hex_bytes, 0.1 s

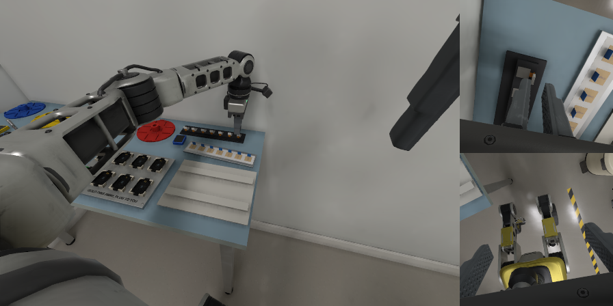R 184 73 81, 0 100 0, 91 0 -42, 110. L 27 353 515, 0 100 -1, -20 -1 -98, 15. Base. Head 25 42. Camera 407, 0 67 74, 100 0 0

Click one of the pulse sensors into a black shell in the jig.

8008008008008008000008008008008027FE81BDCA800800800800800
